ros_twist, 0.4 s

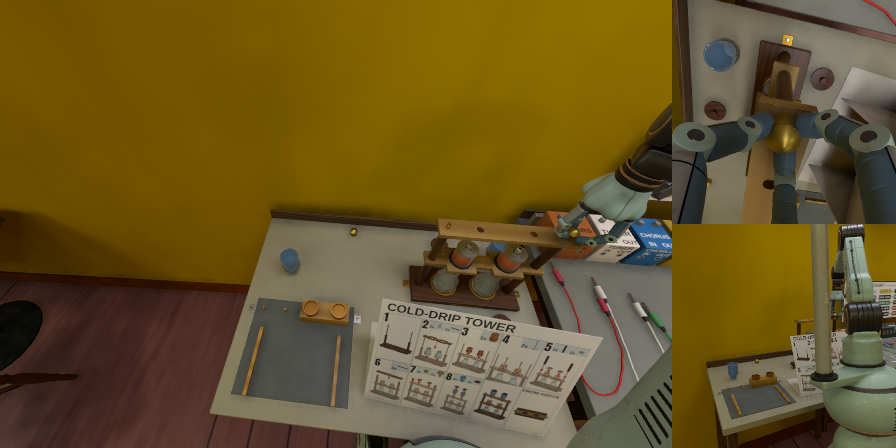R 441 -245 1046, 0 1 -100, -95 31 0, 18, tips 0 -17 146, 14 9 145, -14 9 146. Base. Head 6 52. Camera 47 218 1516, 61 6 -79, 10 -99 0

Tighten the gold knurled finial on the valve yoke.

twist: {linear: {x: 0.000, y: 0.000, z: 0.000}, angular: {x: 0.00, y: 0.00, z: 0.00}}
gripper: {position: 0.022}
thumb: {thumb_x: 0.000, thumb_y: -0.084, thumb_z: 0.049}
index: {index_x: 0.090, index_y: 0.057, index_z: 0.075}
middle: {middle_x: -0.093, middle_y: 0.065, middle_z: 0.078}
cmd_vel: {linear: {x: 0.000, y: 0.000}, angular: {z: 0.000}}
head: {pan: 0.00, tilt: 0.00}
